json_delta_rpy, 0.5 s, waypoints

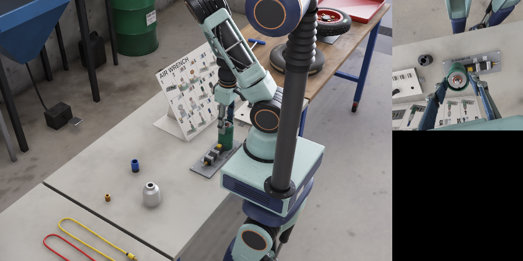R 283 -178 941, 0 0 -100, -7 100 0, 58. Base. Camera -408 1020 2029, 44 -64 -63, -83 -56 -1

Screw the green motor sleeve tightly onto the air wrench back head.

{"arm": {"position": {"x": 0.0, "y": -0.2, "z": -1.1}, "rotation": {"roll": -0.6, "pitch": 0.2, "yaw": 1.3}, "grip": 0.51}}
